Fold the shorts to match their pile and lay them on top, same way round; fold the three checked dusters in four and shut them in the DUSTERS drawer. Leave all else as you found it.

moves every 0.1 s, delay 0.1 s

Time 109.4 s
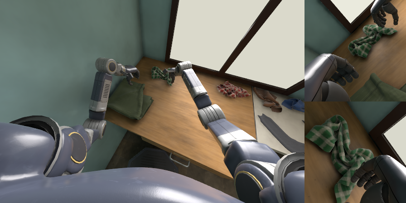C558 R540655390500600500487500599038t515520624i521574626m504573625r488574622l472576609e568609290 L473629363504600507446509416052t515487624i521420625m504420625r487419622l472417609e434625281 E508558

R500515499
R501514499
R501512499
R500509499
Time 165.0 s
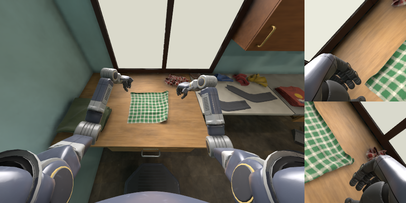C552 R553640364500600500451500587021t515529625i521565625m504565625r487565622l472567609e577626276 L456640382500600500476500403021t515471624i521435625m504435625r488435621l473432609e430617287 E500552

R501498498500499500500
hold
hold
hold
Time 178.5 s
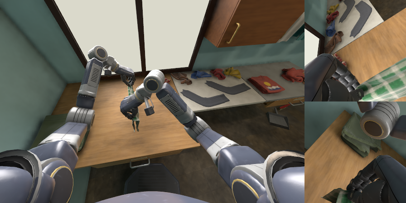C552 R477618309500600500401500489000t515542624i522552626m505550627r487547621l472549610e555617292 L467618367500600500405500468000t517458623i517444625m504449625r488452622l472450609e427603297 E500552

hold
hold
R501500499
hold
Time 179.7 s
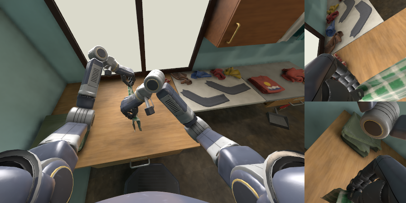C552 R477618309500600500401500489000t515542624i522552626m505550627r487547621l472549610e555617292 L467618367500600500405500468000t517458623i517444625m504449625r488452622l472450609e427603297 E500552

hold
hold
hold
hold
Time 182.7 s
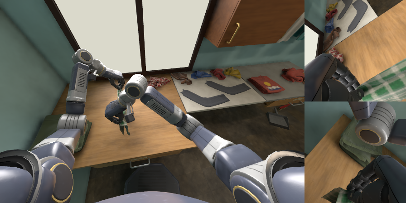C552 R461619303500600500401500488000t515542624i522552626m505550627r487547621l472549610e545614294 L450619360500600500405500468000t517458623i517444625m504449625r488452622l472450609e419607290 E500552

R491506494500500503500 L491505495500500502500
R502510498500500505500 L502510498499500504500
R511512500500500505500 L510512501498500505500
R514512501500500505500 L514512502498500505500
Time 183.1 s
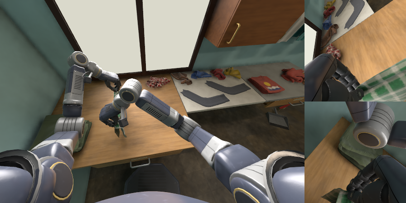C552 R456622301497600500401497488000t515542624i522552626m505550627r487547621l472549610e544616292 L445621358497600499405497468000t517458623i517444625m504449625r488452622l472450609e418608288 E500552

R515512501499500505500 L516512502499500505500
R516512501499500504500 L515512502499500505500
R516512502500500504500 L516511501499500504500
R516512502500500504500 L516512502499500504500
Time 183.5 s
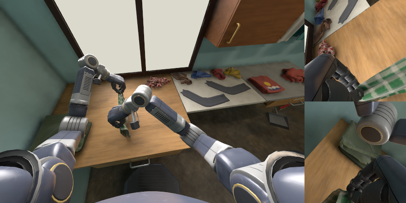C552 R462627301490599499401490489000t515542624i522552626m505550627r487547621l472549610e551623285 L451627359490599496406489468000t517458623i517444625m504449625r488452622l472450609e420609290 E500552

R517512501499500504500 L517512502499500504500
R517513501499500505500 L517512502499500504500
R516513502500500505500 L517512502499500504500
R516513502500500504500 L516512502499500505500
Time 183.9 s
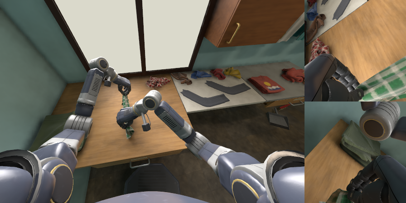C552 R468633303483598498402483489000t515542624i522552626m505550627r487547621l472549610e557629276 L458633361484599494407483469000t517458623i517444625m504449625r488452622l472450609e424609291 E500552

R516513501499500504500 L515512502499500505500
R516513501499500505500 L515513501499500504500
R516513502500500505500 L516513502499500504500
R516513502500500504500 L516513502499500505500
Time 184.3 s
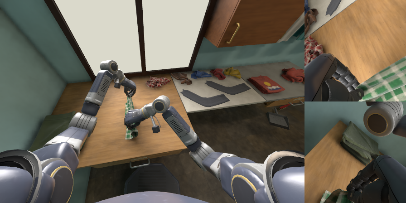C552 R475639304475597497404475489000t515542624i522552626m505550627r487547621l472549610e561634266 L464639362477597492408476469000t517458623i517444625m504449625r488452622l472450609e428609293 E500552

R516513501499500504500 L516512502499500505500
R516513501499500504500 L515512502499500504500
R516514502500500504500 L515512502499500504500
R515514501499500505500 L515513502499500504500
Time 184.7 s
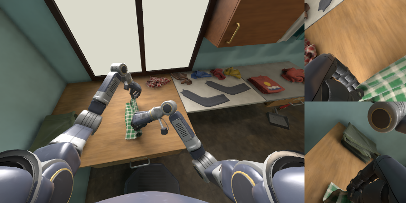C552 R481645305469595496406469489000t515542624i522552626m505550627r487547621l472549610e562636257 L470645363470595490410468470000t517458623i517444625m504449625r488452622l472450609e433609296 E500552

R515513501499500505500 L516513502499500504500
R515513502500500504500 L515512502499500503500
R516513502500500504500 L515512501500500502500
R516513501499500504500 L515513501500500502500
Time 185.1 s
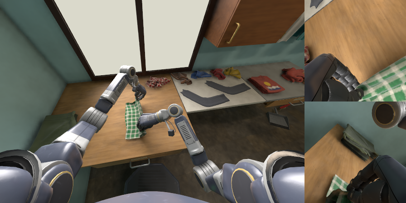C552 R488651307462592496408462490000t515542624i522552626m505550627r487547621l472549610e562638250 L477651364465593488412463470000t517458623i517444625m504449625r488452622l472450609e438607298 E500552

R515513501499500504500 L515513501
R515513502500500505500 L514512502500500501500
R515513502500500505500 L514513502500500501500
R515514501499500504500 L515513502500500501500
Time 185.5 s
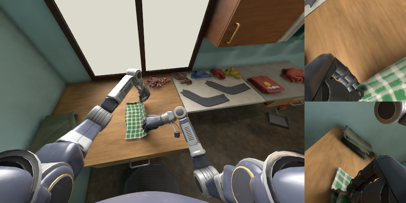C552 R494657308455589495411455490000t515542624i522552626m505550627r487547621l472549610e561639245 L483657366462592487413460471000t517458623i517444625m504449625r488452622l472450609e444606300 E500552

R515514501499500504500 L515512502500500501500
R515513501500500504500 L514511502500500501500
R512510501500500503500 L511509501
R508507500499500502500 L508506500
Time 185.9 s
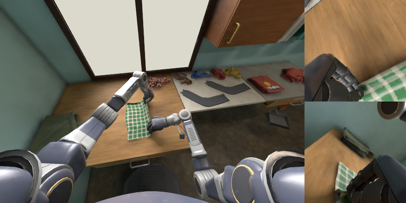C552 R501663309449586495415449491000t515542624i522552626m505550627r487547621l472549610e561639243 L490663367461591486414458471000t517458623i517444625m504449625r488452622l472450609e451604301 E500552

R504503500 L504503500
R501501500500500500500 L500501500500500501500
L499499499
hold
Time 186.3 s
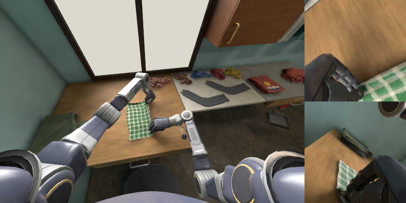C552 R503665309447585494416447491000t515542624i522552626m505550627r487547621l472549610e561639243 L492665367460591486414458471000t517458623i517444625m504449625r488452622l472450609e453603302 E500552

hold
Rt504526487i498486493m499493495r500504501l500504500 Lt501478489i503515494m500504497r499496500l500496500
Rt501505496i499501498m498506497r500511501l499511500 Lt499497498i504502498m500494500r499489501l499490501
Rt500489499i499512500m499511498r500515501l500516500 Lt498512501i504493500m500492500r500486501l500483501
Rt501485500i499514500m500513499r500511500 Lt496514501i502492500m500487500r501491499l500487500
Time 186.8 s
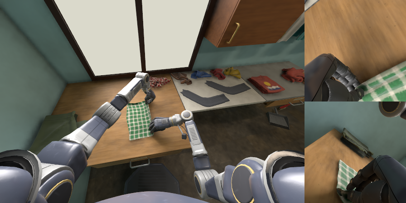C552 R503665309447585494416447491000t515542624i522554626m504552626r487551622l472553610e561639243 L492665367460591486414457471000t518458623i519443625m504447625r487448622l472446609e453603302 E500552

Rt501483502i499512500m500512501r500508499 Lt496516502i501491501m500489501r501492499l501493499
Ri500504500m500506501r500505499l501504499 Lt499507501i500496501m500494501l501497499
Rt500498501i500499500m500501501 Lt500502500i500499500m500499500
Ri500498500m500499500l500502500 Lt501498500i500501500l500499500
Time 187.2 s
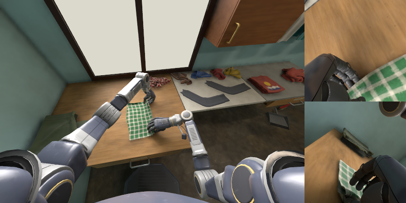C552 R503665309447585494416447491024t515527624i521567626m504566625r487564621l472566609e561639243 L492665367460591486414457471024t514473624i521434626m504434626r488436621l472434609e453603302 E500552

Rt500502500
Rt500502500 Lt500499500
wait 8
R499499499
hold
hold
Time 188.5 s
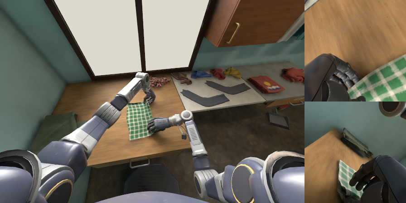C552 R503665309447585494416447491021t515529625i521565626m504565625r487565621l472568609e561639243 L492665367460591486414457471021t515471624i521435626m504435625r488435621l472433609e453603302 E500552

hold
R503497500 L502496499501500499500
R506493501 L504493500501500498500
R508489501501500499500 L506489500501500496500
R510487501501500498500 L508485500501500495500e496497502
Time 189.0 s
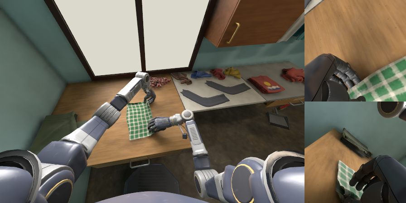C552 R504664310447585494416447491021t515529625i521565626m504565625r487565621l472568609e561639244 L493664368461591487414459471021t515471624i521435626m504435625r488435621l472433609e453604302 E500552

R511485502500501498500 L507484498502499495500e493499501
R511484502500503498500 L503482497503497495500
R511482502500509499500 L495479492503493493500
R510480502500514500500 L488475488504489492500
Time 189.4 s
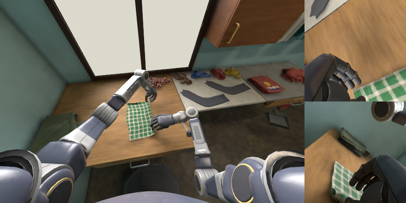C552 R509658311450586496414450492020t515529625i521565626m504565625r487565621l472568609e561639244 L496657367468594489411467468021t515471624i521435626m504435625r488435621l472433609e449605301 E500552

R509480502500515500500 L485473486504487492500
R509480502500515500500 L485473485504486492500
R509481503500516500500 L486474486504486492500
R509481503500516500500 L485475486504487493500
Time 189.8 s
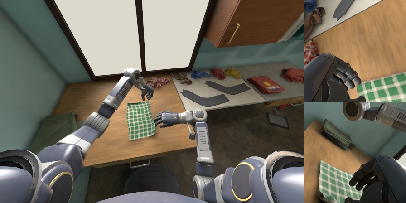C552 R514649313450587507414450512020t515529625i521565626m504565625r487565621l472568609e557639237 L491646362483598491416480449021t515471624i521435626m504435625r488435621l472433609e439614293 E500552

R508484505500516500500 L483478486503488494500
R507488507501516501500 L480483486503489495500
R505493510501516501500 L477488486503490497500
R504496512501516500500 L475491486502490498500
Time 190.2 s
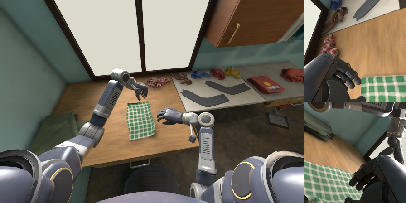C552 R517642316453586519420449533020t515529625i521565626m504565625r487565621l472568609e553638231 L484636356494600495426492433021t515471624i521435626m504435625r488435621l472433609e433620285 E500552

R503497513501517501500 L475493486502490499500
R503497513501517501500 L475493486502491499500
R504497512502517501500 L474493486502491499500
R504497512502517501500e489497488 L474493486502490499500
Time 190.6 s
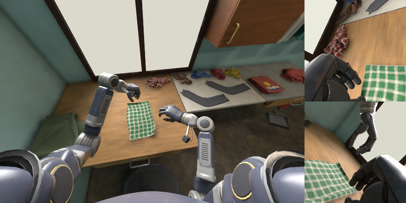C552 R519640323459585532432448552020t515529625i521565626m504565625r487565621l472568609e550637225 L472633350497600498437497422021t515471624i521435626m504435625r488435621l472433609e430626276 E500552

R503497512501516501500e490497490 L474493485502490499500
R504497513501517501500 L474492486502491499500
R504497513502517500500 L474492486502491499500
R503497513502517500500 L475493486502490499500
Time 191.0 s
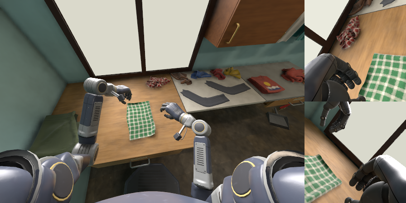C552 R521639329467584543448446567020t515529625i521565626m504565625r487565621l472568609e546636220 L461630345499600502450501414021t515471624i521435626m504435625r488435621l472433609e430630268 E500552

R503497513501517501500 L475493486502490499500
R504497513501517501500 L475493486502491498500
R504497513502516501500 L475492486502491498500
R503497512502516501500 L475492486502491499500e498503488
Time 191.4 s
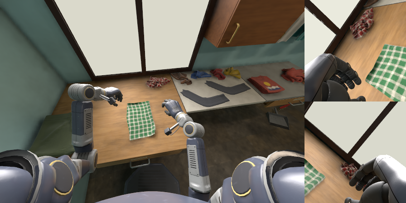C552 R523638336479583551468445577020t515529625i521565626m504565625r487565621l472568609e544635218 L449627339501600505463505407021t515471624i521435626m504435625r488435621l472433609e430633261 E500552

R503498510501513501500 L480494489502492500500
R502498507501509500500 L486496492501494500500
R502499504501505500500 L493498495
R501499501
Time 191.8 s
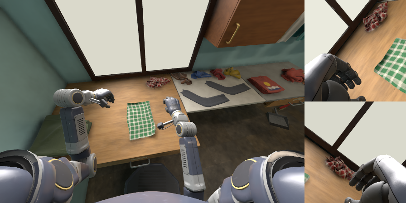C552 R525637341489582556484443580020t515529625i521565626m504565625r487565621l472568609e541634219 L440624334502600508475508404021t515471624i521435626m504435625r488435621l472433609e431634256 E500552

L501499499500500500500
hold
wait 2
R501500498
hold
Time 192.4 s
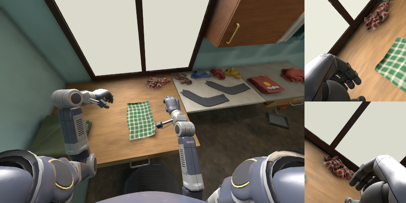C552 R525637342489582557485442580020t515529625i521565626m504565625r487565621l472568609e540634219 L440624334502600508475508403021t515471624i521435626m504435625r488435621l472433609e430634256 E500552

R501499499
hold
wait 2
B498501500
B492503502
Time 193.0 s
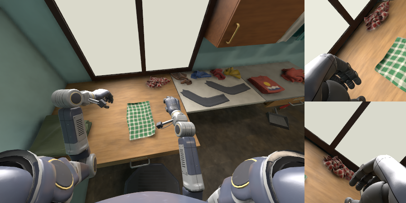C552 R525637341489582557485442580020t515529625i521565626m504565625r487565621l472568609e540634218 L440624334502600508475508403021t515471624i521435626m504435625r488435621l472433609e430634256 E500552

B483506504
B474510507
B466513509
B458515510
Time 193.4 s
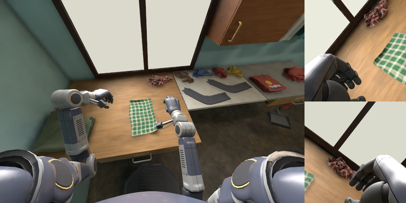C553 R524637341489582556485443580020t515529625i521565626m504565625r487565621l472568609e540634219 L440624333502600508475508403021t515471624i521435626m504435625r488435621l472433609e431634257 E500552

B452517511
B447519513
B443521515
B440522515
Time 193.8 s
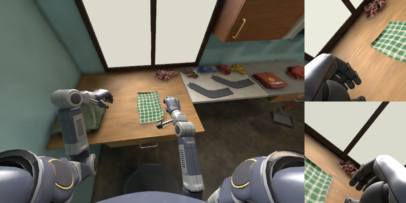C552 R525637341489582556485443580020t515529625i521565626m504565625r487565621l472568609e541634221 L440624333502600508475508403021t515471624i521435626m504435625r488435621l472433609e432634259 E500552

B438523515
B437523516
B438522516
B440521515
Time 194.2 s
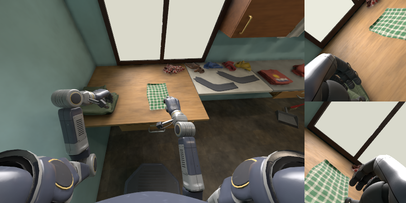C552 R525637341489582557485442580020t515529625i521565626m504565625r487565621l472568609e542634222 L440624333502600508475508403021t515471624i521435626m504435625r488435621l472433609e432634260 E500552

B444520514
B448519513
B454517511
B461515510
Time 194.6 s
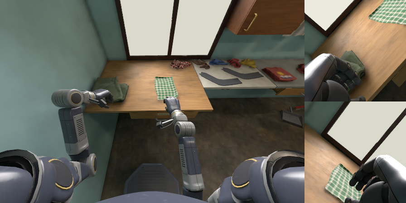C552 R525637342489582557485442580020t515529625i521565626m504565625r487565621l472568609e542634222 L440624334502600508475509403021t515471624i521435626m504435625r488435621l472433609e432634260 E500552

B468512508
B475509506
B484506504
B493503502
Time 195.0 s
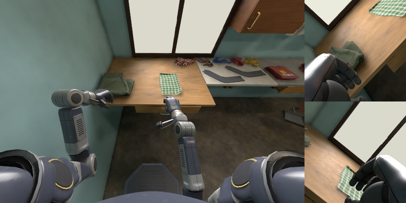C552 R525637342489582557485442580020t515529625i521565626m504565625r487565621l472568609e541634220 L440624334502600508475509404021t515471624i521435626m504435625r488435621l472433609e431634258 E500552

hold
L501501502500500500500
hold
hold
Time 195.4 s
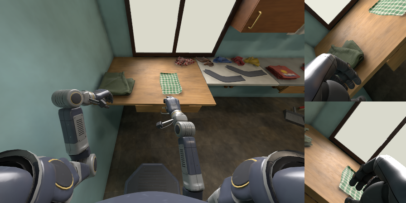C552 R525637341489582556485443581020t515529625i521565626m504565625r487565621l472568609e540634218 L440624334502600508475508404021t515471624i521435626m504435625r488435621l472433609e430634255 E500552

hold
R500501498 L500501498
R501507500e501507501 L501506500e500506500
R501514500e501516502 L501514500e499515501
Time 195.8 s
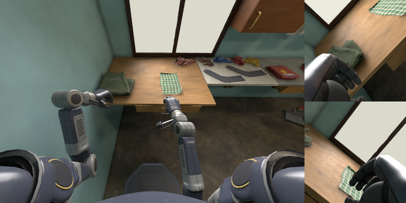C552 R525637342489582557485442580020t515529625i521565626m504565625r487565621l472568609e540634219 L440625334502600509475509404021t515471624i521435626m504435625r488435621l472433609e431634256 E500552

R501520500e500521500 L501521499e500521500
R501524499e500521499 L500525499e503522497
R501525498e500520498 L500524499e503522497
R500521499e500520500 L501520499e500520500
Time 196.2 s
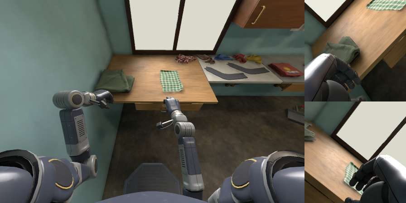C552 R525638342489582557485442580020t515529625i521565626m504565625r487565621l472568609e540633218 L440626334502600508475509403021t515471624i521435626m504435625r488435621l472433609e431633255 E500552

R500518499e500520501 L501517499e499519501
R501518499e500520501 L500517499e499519502
R501514499e501521503 L500514499e496518505
R500506499e501514503 Le496510505
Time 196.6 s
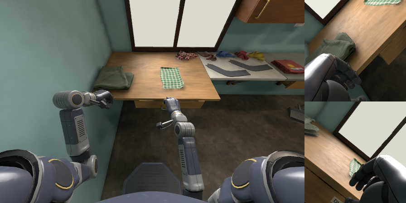C552 R525638342489582556485443580020t515529625i521565626m504565625r487565621l472568609e540633218 L440625334502600508475509403021t515471624i521435626m504435625r488435621l472433609e432633255 E500552

L501500499
hold
hold
hold
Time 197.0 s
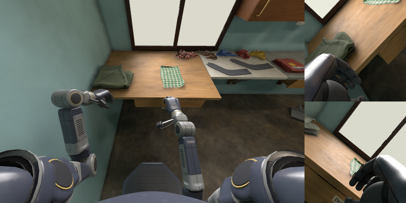C552 R525637342489582557485442580020t515529625i521565626m504565625r487565621l472568609e540634219 L440624334502600509475509404021t515471624i521435626m504435625r488435621l472433609e431634256 E500552

R502506499503501500500t500497500i500503500m500503500r500503500l500503500
R505513499507502501500t500491500i500508500m500508500r500508500l500508500
R507520499511503501500t500492500
R509525499514504501500
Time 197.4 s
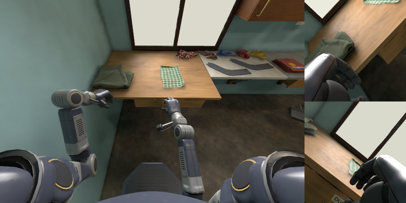C552 R526640342490577563487437576030t515524625i521570626m504570625r487570621l472573610e540633215 L440624334502600508475509404021t515471624i521435626m504435625r488435621l472433609e431634256 E500552

R510528499515504501500
R511528499515505501500
R512528499515505501500
R511528499515505502500
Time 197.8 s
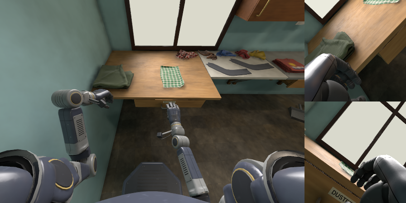C552 R530653342493561579493421561037t515521625i521573626m504573625r487573621l472575609e551633211 L440624334502600508475509404021t515471624i521435626m504435625r488435621l472433609e430634256 E500552

R509527500515504502500
R509526500514504501500
R507521499511503501500
R505515499508503500500
